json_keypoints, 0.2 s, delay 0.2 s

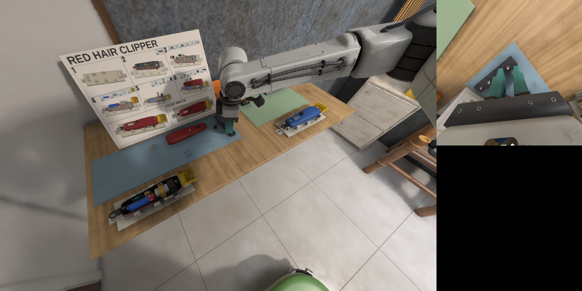R 823 -51 887, 0 0 -100, -88 47 0, 20. Base. Head -28 54. Camera 506 161 1300, 51 -27 -81, -47 -88 0
{"arm": {"points": [823.4, -51.1, 1006.6, 840.9, -60.9, 886.6, 805.4, -42.0, 886.7]}, "base": [0.0, 0.0, 0.000], "head": [-0.488, 0.950]}

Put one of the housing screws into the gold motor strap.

{"arm": {"points": [823.4, -51.9, 1000.8, 832.1, -56.9, 880.8, 814.3, -47.4, 880.9]}, "base": [-0.1, -0.1, 0.000]}
